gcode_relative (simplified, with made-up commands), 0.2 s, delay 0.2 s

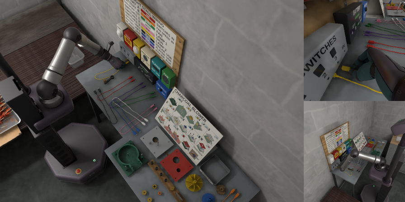R 652 110 14, 62 1 -78, 2 -100 0, 0, tips 15 38 124, 17 53 125, 6 44 67, -10 42 59, -21 40 54. Base. Camera 27 -1000 1634, 32 39 -87, 79 -61 1

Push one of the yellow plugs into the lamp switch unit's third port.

G91 G1 X-1.3 Y-0.2 Z0.1
